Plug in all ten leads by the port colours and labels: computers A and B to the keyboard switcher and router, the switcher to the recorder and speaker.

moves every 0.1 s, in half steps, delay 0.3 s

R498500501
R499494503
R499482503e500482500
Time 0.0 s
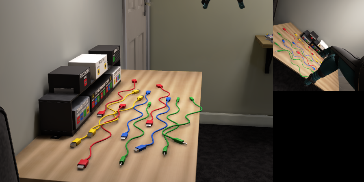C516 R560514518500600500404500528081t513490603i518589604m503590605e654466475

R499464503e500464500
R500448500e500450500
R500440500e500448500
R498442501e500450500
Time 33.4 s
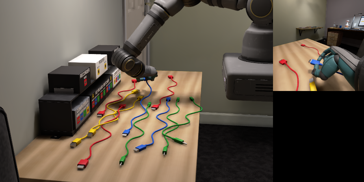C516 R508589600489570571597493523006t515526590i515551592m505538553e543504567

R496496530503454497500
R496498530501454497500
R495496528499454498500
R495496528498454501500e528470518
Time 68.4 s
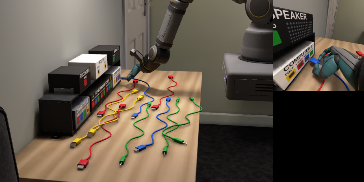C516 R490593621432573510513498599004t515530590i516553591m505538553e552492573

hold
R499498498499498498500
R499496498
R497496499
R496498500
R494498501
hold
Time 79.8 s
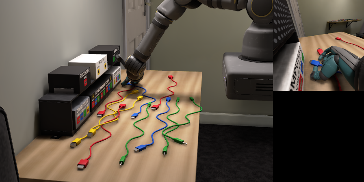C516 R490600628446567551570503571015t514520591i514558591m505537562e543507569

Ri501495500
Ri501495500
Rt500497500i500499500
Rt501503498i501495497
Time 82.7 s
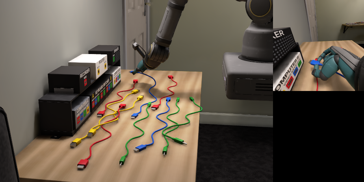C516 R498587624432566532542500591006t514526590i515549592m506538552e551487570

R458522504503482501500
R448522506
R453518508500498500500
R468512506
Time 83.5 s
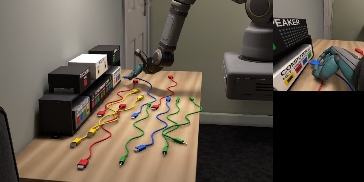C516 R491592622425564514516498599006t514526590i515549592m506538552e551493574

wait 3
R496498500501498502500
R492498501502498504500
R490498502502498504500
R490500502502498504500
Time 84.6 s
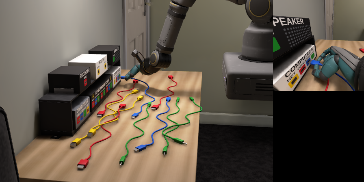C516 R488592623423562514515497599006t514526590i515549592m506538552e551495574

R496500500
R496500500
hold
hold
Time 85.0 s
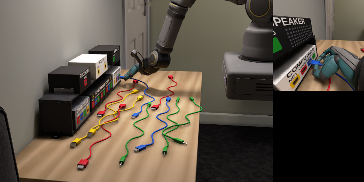C516 R487592623423562514515497599006t514526590i515549592m506538552e551495574

R493498499t502516492i503484490m500500501
R491498500t502520489i504481487
Rt503520489
hold
R493500499
hold
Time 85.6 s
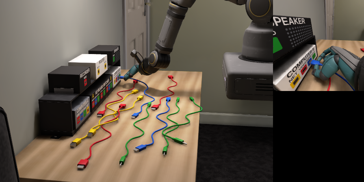C516 R486592623423562514515497599006t514526590i516550592m506538553e550496574

hold
hold
hold
R497500499
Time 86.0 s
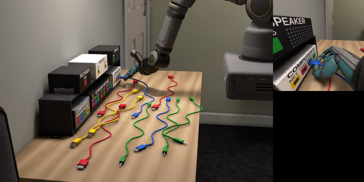C516 R486592623423562514515497599006t514526590i515550592m506538553e550496574

R504500498t503517491i503484490m500500499
R508500499t503516492i503485491
R512500497t502515493i503486492
R514500498t501514493i502487492
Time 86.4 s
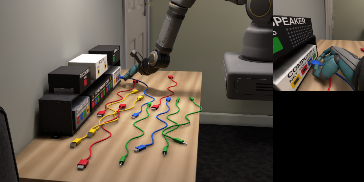C516 R486592623423562514515497599005t514526591i515549592m506538553e550496574

R513498499t501513494i503487493
Ri502488493
Rt502512494
R496500502
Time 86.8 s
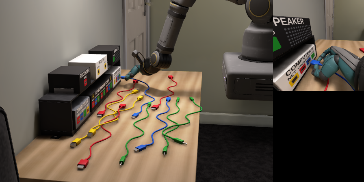C516 R488592622423562514515497599005t515526591i515549593m506538552e551495574

R493500503
R492500501
Rt501511495
hold
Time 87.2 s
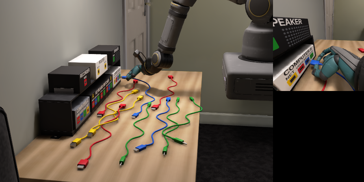C516 R489592622423562514515497599005t514526591i517549593m506538552e551495574

Rt502511495
Ri500489493
hold
hold
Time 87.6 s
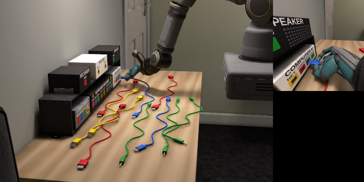C516 R488592622423562514515497599005t514526590i517549593m506538552e551495574

hold
hold
hold
R501502502
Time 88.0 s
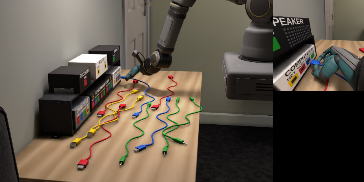C516 R488592622423562514515497599006t515526591i515549593m506538552e551495574

R499504503501498497500
hold
R496502502
R496500502499500498500
R495500502
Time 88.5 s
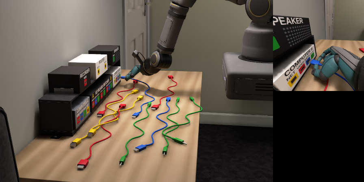C516 R488592623423562514515497599006t515526591i515549593m506538552e551495574

hold
R496500500
R496498500
R494498501
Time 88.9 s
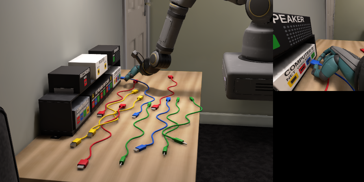C516 R488593623424563513514496599006t515526591i515549593m506538552e551496574

hold
hold
hold
R498500501
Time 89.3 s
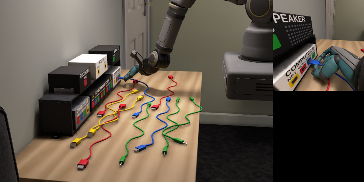C516 R487593623424564513514497599006t515526591i515549592m506538552e550496574

Rt501515492i503486492m500500501
R496500500t502520488i504481487
Rt502521488
R493498499
R490498498
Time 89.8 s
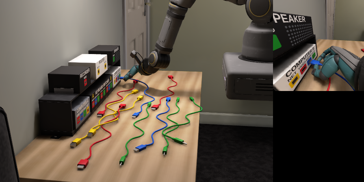C516 R487593623424564513514497599005t515526591i515549593m506538553e550496574

R488498499
R488498497
hold
hold
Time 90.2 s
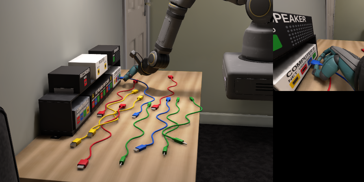C516 R486593623424564513514497599005t514526591i515550593m506538553e550496574

hold
hold
hold
hold
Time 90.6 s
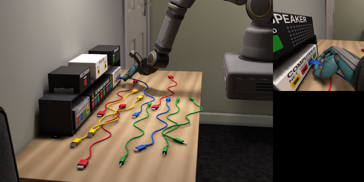C516 R486593623424564513515497599005t514526591i515550593m506538553e550496573

R490500498
R490502498
R489502496
R487502495
R487498495
R488498497
R487498499
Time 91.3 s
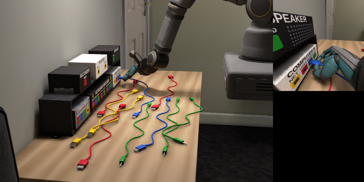C516 R486593623424564514515496599005t514526591i515550593m506538553e550496573

R487500501
R487502499
R488502497
R488500497
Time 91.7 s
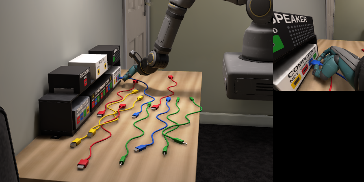C516 R486593623424564514515497599005t514526591i515550593m506538553e550496573

R488498497
hold
hold
hold
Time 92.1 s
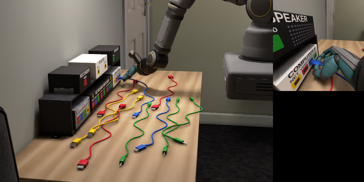C516 R485593623424564514515497599005t513526591i515550593m506538553e550497573

R488500497
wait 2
R488502497
Rt504521487m500500499
R485502496
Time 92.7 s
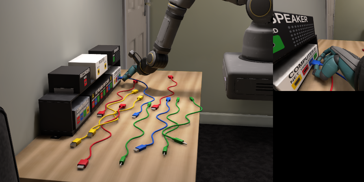C516 R485593623424564514515497599005t513526591i515550593m506538553e549496573

hold
R485498496
R486498498
R487500499
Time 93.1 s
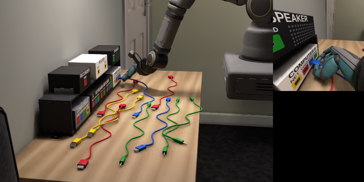C516 R485593623424564514515497599005t513527590i515550593m506538552e549497573

hold
R486502498
hold
R483500497
